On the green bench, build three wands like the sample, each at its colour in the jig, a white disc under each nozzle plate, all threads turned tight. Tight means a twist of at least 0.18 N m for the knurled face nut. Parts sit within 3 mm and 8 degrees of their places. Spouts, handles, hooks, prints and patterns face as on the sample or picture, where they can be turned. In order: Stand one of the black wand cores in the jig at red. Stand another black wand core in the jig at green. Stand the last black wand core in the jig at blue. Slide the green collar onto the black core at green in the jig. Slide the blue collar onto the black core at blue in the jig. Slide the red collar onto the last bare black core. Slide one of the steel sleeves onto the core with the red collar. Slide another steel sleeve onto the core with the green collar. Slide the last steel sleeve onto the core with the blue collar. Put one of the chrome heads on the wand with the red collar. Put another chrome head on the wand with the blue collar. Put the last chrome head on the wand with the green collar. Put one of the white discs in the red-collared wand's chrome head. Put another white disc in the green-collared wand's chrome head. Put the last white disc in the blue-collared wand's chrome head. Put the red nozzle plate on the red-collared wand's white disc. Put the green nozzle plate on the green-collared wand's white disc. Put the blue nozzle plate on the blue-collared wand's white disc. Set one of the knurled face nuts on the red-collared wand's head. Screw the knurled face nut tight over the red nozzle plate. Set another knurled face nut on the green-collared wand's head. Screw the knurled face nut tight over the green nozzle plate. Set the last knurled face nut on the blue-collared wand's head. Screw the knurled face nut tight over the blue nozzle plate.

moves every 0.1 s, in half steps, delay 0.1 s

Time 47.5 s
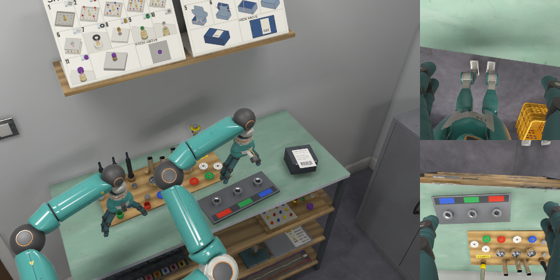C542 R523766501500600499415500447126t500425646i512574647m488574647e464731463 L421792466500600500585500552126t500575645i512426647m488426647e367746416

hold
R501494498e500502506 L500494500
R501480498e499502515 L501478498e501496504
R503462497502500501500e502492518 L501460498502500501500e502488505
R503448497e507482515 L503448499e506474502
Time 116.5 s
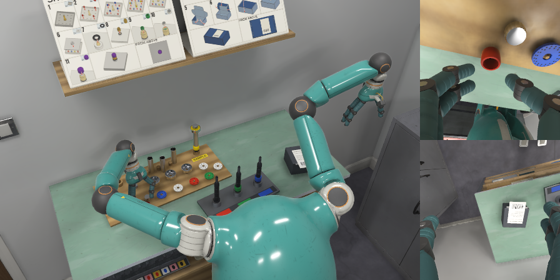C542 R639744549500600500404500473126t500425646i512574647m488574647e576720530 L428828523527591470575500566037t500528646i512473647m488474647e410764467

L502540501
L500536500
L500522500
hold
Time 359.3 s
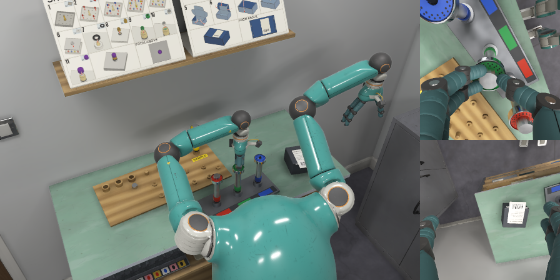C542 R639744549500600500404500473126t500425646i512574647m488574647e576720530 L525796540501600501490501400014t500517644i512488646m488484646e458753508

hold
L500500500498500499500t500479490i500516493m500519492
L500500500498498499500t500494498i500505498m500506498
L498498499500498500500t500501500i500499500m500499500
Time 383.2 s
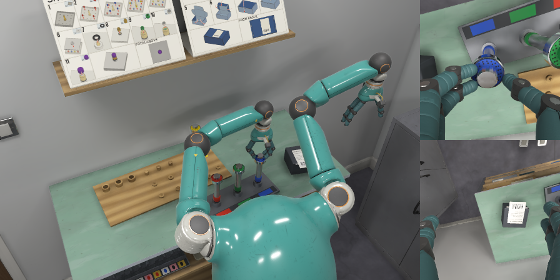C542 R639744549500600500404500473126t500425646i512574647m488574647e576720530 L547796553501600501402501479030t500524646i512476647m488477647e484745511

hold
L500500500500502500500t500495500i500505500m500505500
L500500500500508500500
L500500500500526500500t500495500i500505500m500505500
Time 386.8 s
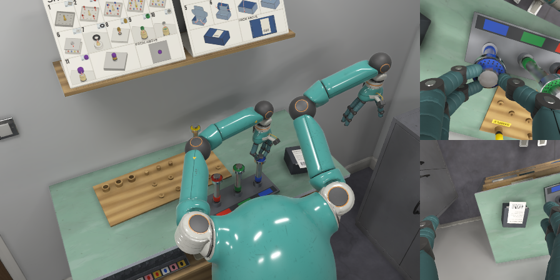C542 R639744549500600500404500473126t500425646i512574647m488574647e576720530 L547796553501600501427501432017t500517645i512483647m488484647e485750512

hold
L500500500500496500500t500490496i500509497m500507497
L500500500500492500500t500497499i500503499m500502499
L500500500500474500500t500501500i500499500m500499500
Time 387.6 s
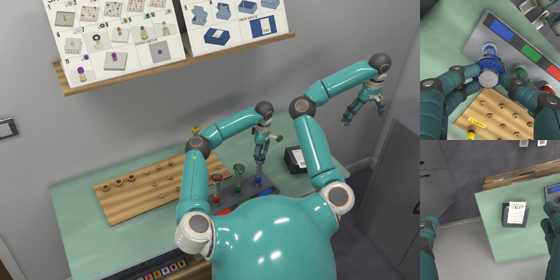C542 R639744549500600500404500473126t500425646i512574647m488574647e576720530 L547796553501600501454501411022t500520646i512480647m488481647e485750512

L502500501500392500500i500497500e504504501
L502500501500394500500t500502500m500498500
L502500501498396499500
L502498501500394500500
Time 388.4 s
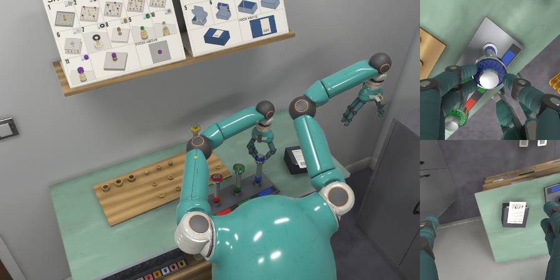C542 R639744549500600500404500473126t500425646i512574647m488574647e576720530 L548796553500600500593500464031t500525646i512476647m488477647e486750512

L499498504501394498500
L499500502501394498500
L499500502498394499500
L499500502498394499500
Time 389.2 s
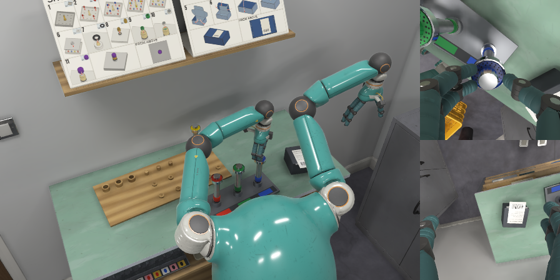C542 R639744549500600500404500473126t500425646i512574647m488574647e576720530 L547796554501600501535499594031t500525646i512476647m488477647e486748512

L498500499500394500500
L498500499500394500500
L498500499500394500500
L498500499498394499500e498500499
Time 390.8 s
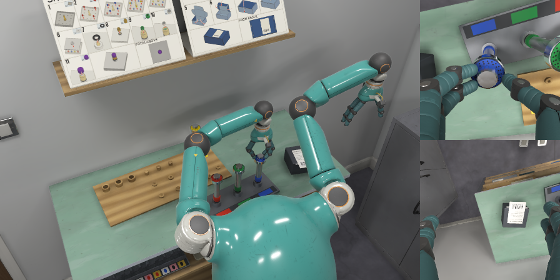C542 R639744549500600500404500473126t500425646i512574647m488574647e576720530 L547796553501600500402501479027t500522646i512478647m488478647e484745511

L500500500500546500500t500495500i500506500m500505500
L499500502499574502500t500495500i500506500m500505500
L499500502501594503500t500499500i500502499m500501500
L501500503502604501500t500494498i500505498m500504499
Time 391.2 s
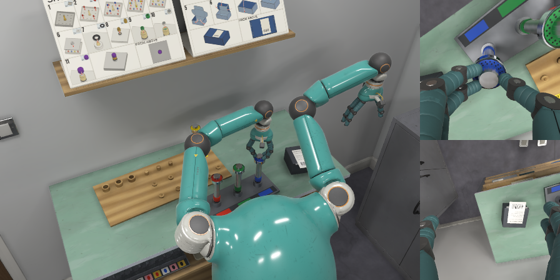C542 R639744549500600500404500473126t500425646i512574647m488574647e576720530 L547796554500600500402500521019t500519646i512482648m488483647e485745512

L501500503500606500500t500489495i500509496m500507497
L501500503500606500500t500486494i500511496m500510496
L502500501500606500500i500511496
L502500501502606501500t500487495i500512496m500510496
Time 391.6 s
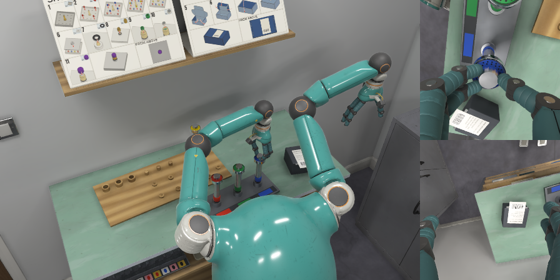C542 R639744549500600500404500473126t500425646i512574647m488574647e576720530 L547796554501600500438500579017t500518645i512483647m488483647e485746512

L502500501502606501500
L500500500500606500500
L500500500500606500500
L502500501500606500500
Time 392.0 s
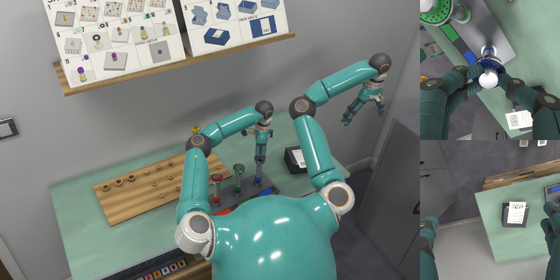C542 R639744549500600500404500473126t500425646i512574647m488574647e576720530 L547796554501600500513499599017t500517645i512484647m488483646e486747512

L503500499502604501500
L503500499502604501500
L502500501500606500500
L503500499500606500500
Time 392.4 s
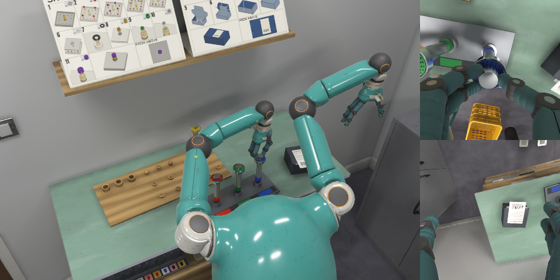C542 R639744549500600500404500473126t500425646i512574647m488574647e576720530 L548796554501600501579499561017t500517645i512484647m488483646e486748512

L501500498502606501500
L499500497502606501500
L499500497500606500500
L501500498500606500500
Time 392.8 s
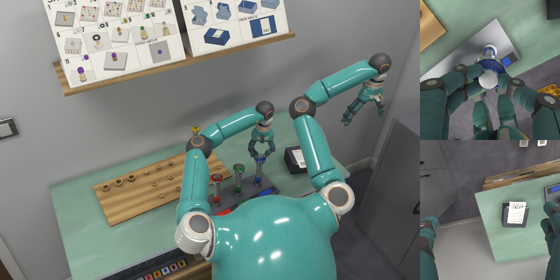C542 R639744549500600500404500473126t500425646i512574647m488574647e576720530 L548796554501600501597499477017t500517645i512484647m488483646e486749512

L501500498502606501500
L499500497502606501500
L498500499499606502500
L498500499499604502500
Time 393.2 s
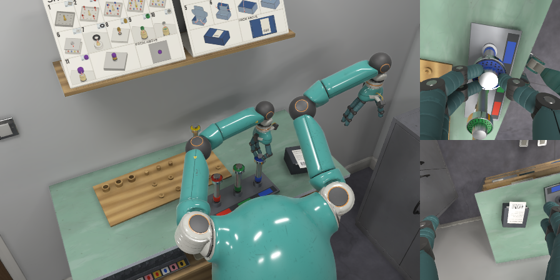C542 R639744549500600500404500473126t500425646i512574647m488574647e576720530 L548796553501600501551500414017t500517645i512484647m488483646e485750512

L498500499502604501500
L498500499502606501500
L498500499500606500500
L498500499500606500500
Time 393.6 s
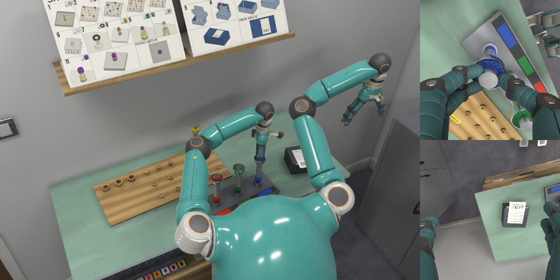C542 R639744549500600500404500473126t500425646i512574647m488574647e576720530 L547796553500600501476501403017t500517645i512484647m488483646e485750512

L497498501500600500500
L499498502500562500500
L500500500500522500500
hold
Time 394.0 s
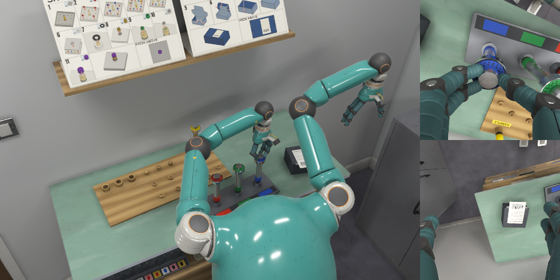C542 R639744549500600500404500473126t500425646i512574647m488574647e576720530 L547796553501600500427501432017t500517645i512484647m488483646e485750512

hold
L500498500500498500500t500490496i500508497m500508497
L500498500500492500500t500497499i500503499m500503499
L500500500500474500500t500501500i500499500m500499500
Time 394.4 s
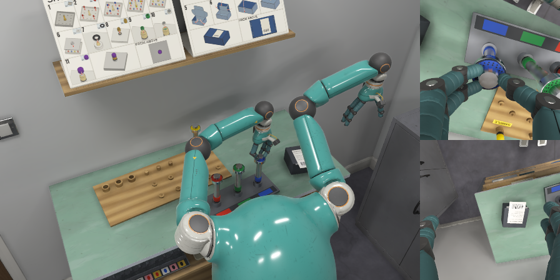C542 R639744549500600500404500473126t500425646i512574647m488574647e576720530 L547796553501600500428501431017t500518645i512483647m488483646e485750512

L502500501500454500500t500502500i500498500m500498500
L503500499500426500500t500503500i500497500m500497500
L503500499500406500500t500504500i500496500m500496500e502506501
L502500501500398500500t500504500i500495500m500496500
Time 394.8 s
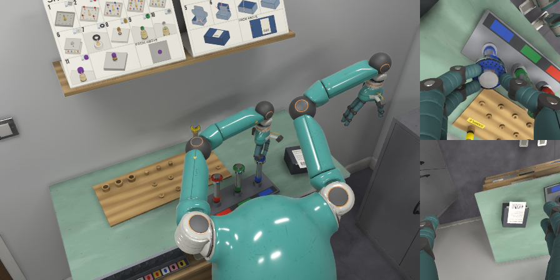C542 R639744549500600500404500473126t500425646i512574647m488574647e576720530 L547796553500600501463501407023t500521646i512481647m488480647e485750512

L502500501500396500500
L502500501500394500500
L502500501499394497500
L502500501499394497500
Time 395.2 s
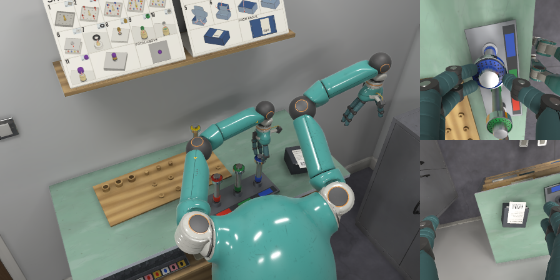C542 R639744549500600500404500473126t500425646i512574647m488574647e576720530 L548796553500600500540500408030t500524646i512477647m488477647e486750512

L499500502500394500500
L501500503500394500500
L501500503500394500500
L499500502498394499500
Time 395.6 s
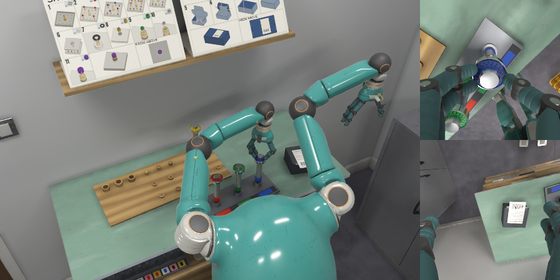C542 R639744549500600500404500473126t500425646i512574647m488574647e576720530 L548796554501600501593499464030t500524646i512476647m488477647e486750512

L499500502498396499500
L499500502500394500500
L499500502500394500500
L497500501500394500500
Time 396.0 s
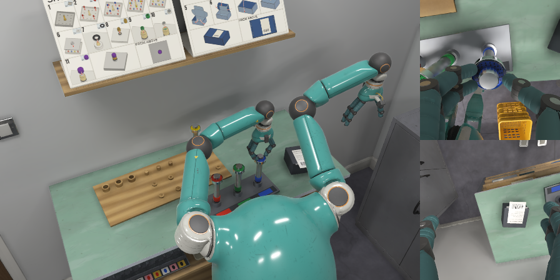C542 R639744549500600500404500473126t500425646i512574647m488574647e576720530 L548796554501600501591499541030t500524646i512476647m488477647e486749512

L497500501500394500500
L497500501498394499500
L498500499498396499500
L498500499500394500500
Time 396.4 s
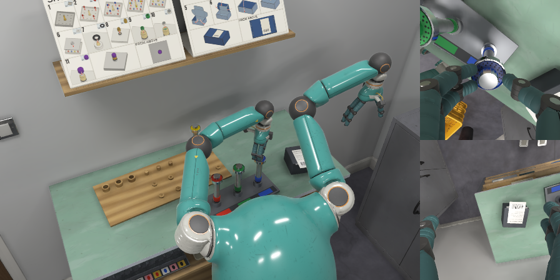C542 R639744549500600500404500473126t500425646i512574647m488574647e576720530 L547796554501600500535500594030t500524646i512476647m488477647e486748512

L498498499500394500500
L498500499500394500500
L498500499500394500500
L498500499498396499500e496504501
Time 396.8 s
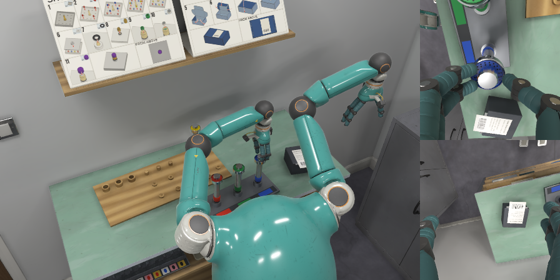C542 R639744549500600500404500473126t500425646i512574647m488574647e576720530 L547796554500600501458499591030t500524646i512476647m488477647e485747512

L499500497498394499500
L499502497500392500500
L501498498500394500500
L501500498500396500500
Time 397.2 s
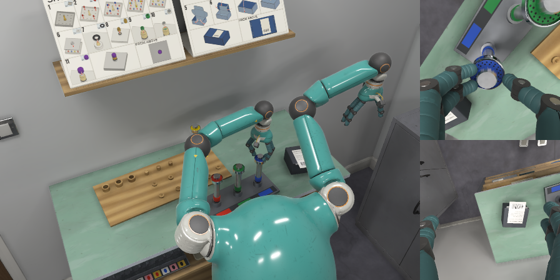C542 R639744549500600500404500473126t500425646i512574647m488574647e576720530 L547796554500600501406500534030t500524646i512476647m488477647e485747512

L501500498500402500500
L501500498501440498500
L500500500501478498500
hold
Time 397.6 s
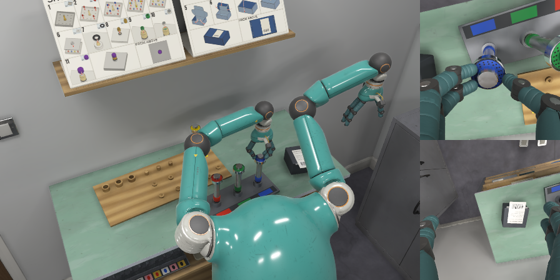C542 R639744549500600500404500473126t500425646i512574647m488574647e576720530 L547796553501600501402501478030t500524646i512476647m488477647e484745512

hold
L500500500500502500500t500496500i500505500m500504500
L500500500500508500500t500495500i500506500m500505500
L500500500500526500500t500495500i500506500m500505500
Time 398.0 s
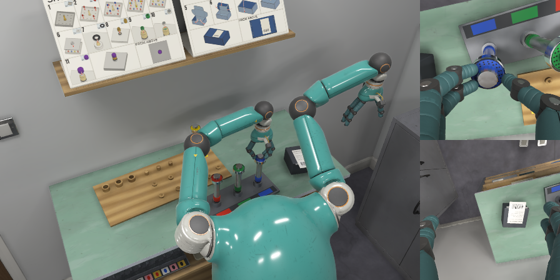C542 R639744549500600500404500473126t500425646i512574647m488574647e576720530 L547796553501600501402501479027t500522646i512478647m488479647e484745512

L499500502499546502500t500495500i500506500m500505500
L499500502499572502500t500495500i500506500m500505500
L499500502500594500500t500498499i500503499m500502499
L499502502500604500500t500493497i500506497m500505498
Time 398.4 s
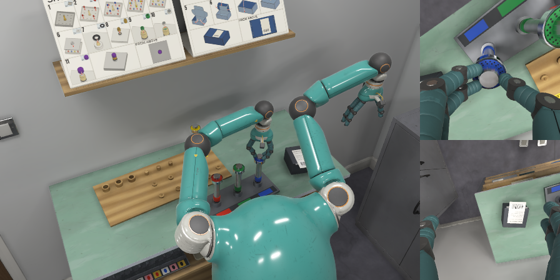C542 R639744549500600500404500473126t500425646i512574647m488574647e576720530 L547796554500600501402500521019t500519646i512483648m488483647e485746512

L499502502500606500500t500488495i500509496m500508497
L502500501500606500500t500486495i500510496m500509497
L502500501502606501500i500511496m500509497
L502500501502606501500m500510497
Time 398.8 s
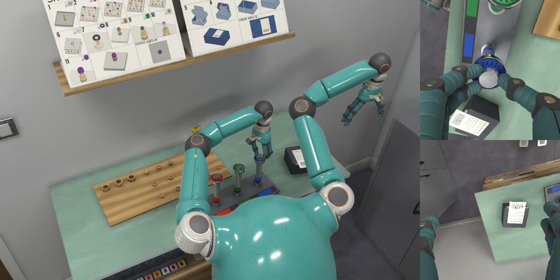C542 R639744549500600500404500473126t500425646i512574647m488574647e576720530 L547796554501600500438500579017t500518645i512483647m488483646e485747512

L502500501500608500500
L502500501500606500500
L502500501502606501500
L502500501502606501500
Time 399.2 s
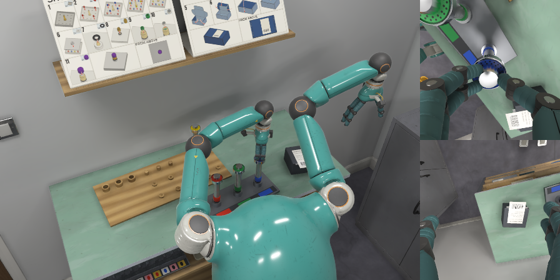C542 R639744549500600500404500473126t500425646i512574647m488574647e576720530 L547796554501600500523499597017t500517645i512483647m488483647e485748512

L502500501500604500500
L503500499500604500500
L501500498502606501500
L501500498502608501500
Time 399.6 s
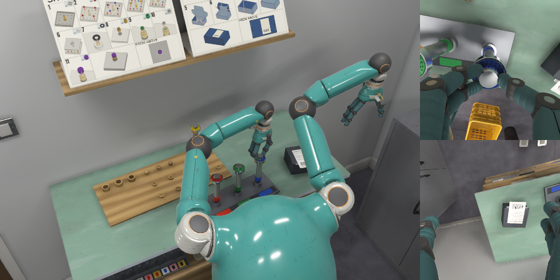C542 R639744549500600500404500473126t500425646i512574647m488574647e576720530 L548797554501600501585499553017t500517645i512483647m488483647e486749512

L501500498500606500500
L501500498499606502500
L501500498502606501500
L501500498502606501500
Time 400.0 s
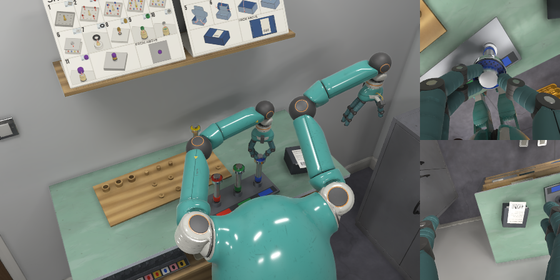C542 R639744549500600500404500473126t500425646i512574647m488574647e576720530 L548797554501600500599499486017t500517645i512483647m488483647e486750512

L498500499500606500500
L498500499500606500500
L499500497502606501500
L499500497502606501500
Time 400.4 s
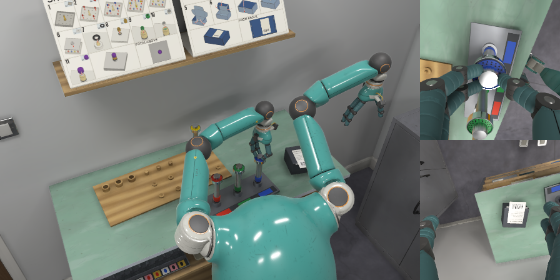C542 R639744549500600500404500473126t500425646i512574647m488574647e576720530 L548797553501600500551500414017t500517645i512483647m488484647e485750512

L498500499500606500500
L497500501500606500500
L498500499502606501500
L498500499502606501500
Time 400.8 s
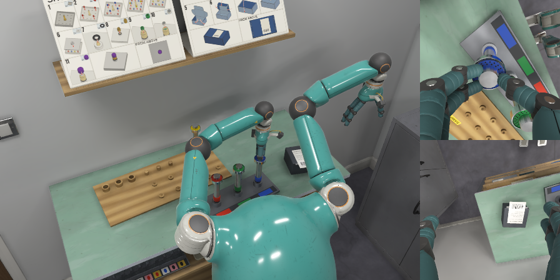C542 R639744549500600500404500473126t500425646i512574647m488574647e576720530 L547797553501600500475501403017t500517645i512483647m488484647e485751513

L498500499500600500500
L500500500500490500500
hold
Li500514495m500506497
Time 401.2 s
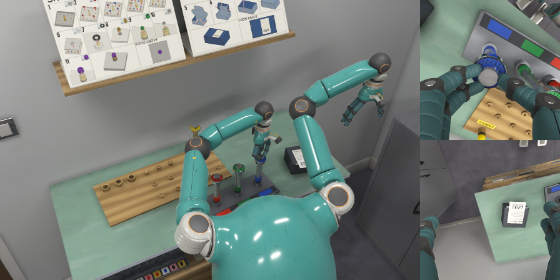C542 R639744549500600500404500473126t500425646i512574647m488574647e576720530 L547797553501600501451501413017t500517645i512482647m488485646e485751513

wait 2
Lt500490496i500512496m500506498
L500500500500494500500t500496498i500505498m500503499
L502500501500474500500t500501500i500499500m500499500
L502500501500454500500t500502500i500498500m500498500
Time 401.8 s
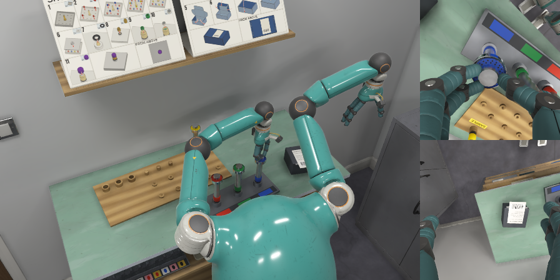C542 R639744549500600500404500473126t500425646i512574647m488574647e576720530 L547797553501600501454501411017t500518645i512482647m488485646e485751513

L502500501500430500500t500503500i500497500m500497500
L502500501500412500500t500504500i500496500m500497500
L502502501500406500500t500505500i500496500m500495500
L502502501499404497500t500503500m500495500
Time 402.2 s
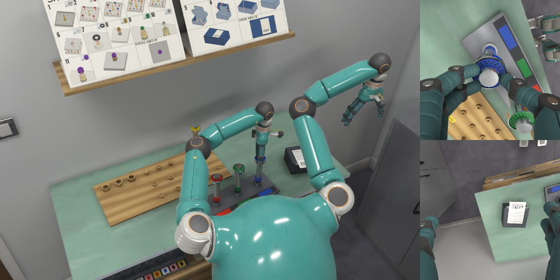C542 R639744549500600500404500473126t500425646i512574647m488574647e576720530 L547797553500600501492501400023t500521645i512479647m488482646e485750512

L501500503499402497500
L501500503500402500500i500500499
L501500503500404500500
L501500503500412500500
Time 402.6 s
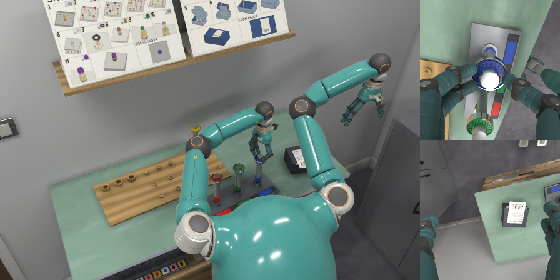C542 R639744549500600500404500473126t500425646i512574647m488574647e576720530 L548797554501600501567500426030t500524645i512476647m488477646e486749512

L499500502500444500500
L500500500500478500500
hold
hold
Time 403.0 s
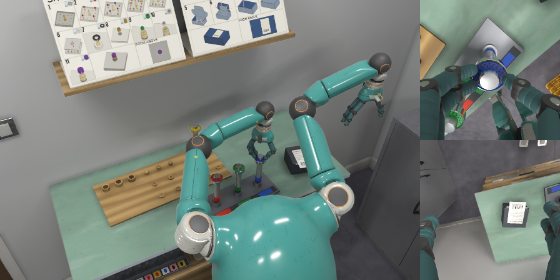C542 R639744549500600500404500473126t500425646i512574647m488574647e576720530 L548797554501600501592500460030t500524645i512477646m488477646e486749512

L501500498500502500500t500496500i500504500m500504500
Lt500495500
L501500498500502500500i500504500m500504500
L500500500t500495500i500504500m500504500
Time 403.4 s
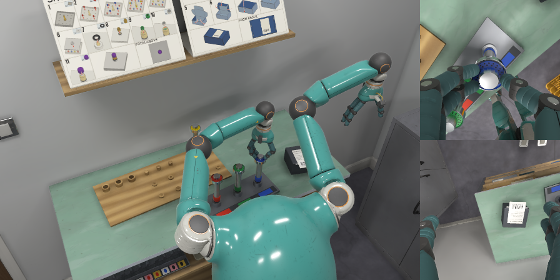C542 R639744549500600500404500473126t500425646i512574647m488574647e576720530 L548797554501600501592500460024t500520645i512480646m488480646e486749512

Lt500495500i500504500m500504500
Lt500501500i500504500m500499500
Lt500499500i500501500m500501500
L500500500t500486495i500509497m500510497
Lt500474488i500517493m500519493
hold
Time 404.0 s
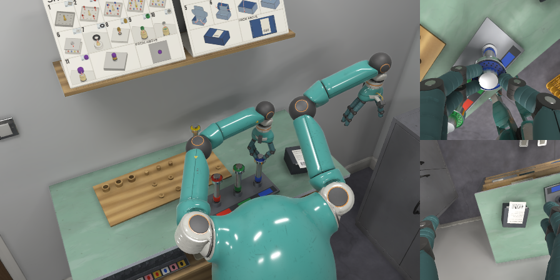C542 R639744549500600500404500473126t500425646i512574647m488574647e576720530 L548797554501600501592500460019t500518646i512483647m488482647e486749512

Li500518493m500520493
Lm500520492
L500500500500504500500t500477488i500519492m500521491
L500500500500518500500
L500500500500534500500
